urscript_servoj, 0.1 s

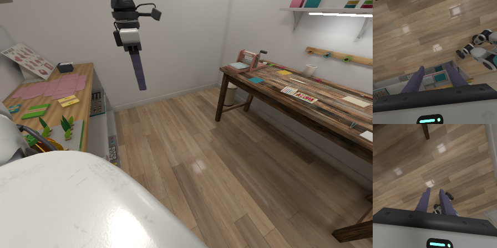R joints 118 46 -103 62 -76 106 75, 535 -395 325, 0 0 -100, -86 -51 0, 30. L joints -11 126 14 88 125 -91 -29, 405 473 333, 0 0 -100, -57 -82 0, 70. Torso joints 370. Base. Head 38 42. Camera 136 51 546, 59 46 -67, 62 -79 0
servoj([2.0640, 0.8078, -1.7990, 1.0824, -1.3331, 1.8486, 1.3089]) # right
rq_move(196) # right
servoj([-0.1933, 2.1985, 0.2381, 1.5312, 2.1842, -1.5916, -0.4984]) # left
rq_move(116) # left
set_torso([0.370])
set_base([0.000, 0.000, 0.0000])
set_head([0.6637, 0.7331])

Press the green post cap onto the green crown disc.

servoj([2.0654, 0.8100, -1.7985, 1.0882, -1.3338, 1.8472, 1.3125]) # right
servoj([-0.1949, 2.1999, 0.2382, 1.5301, 2.1843, -1.5928, -0.4990]) # left
set_base([0.048, 0.003, 0.1241])
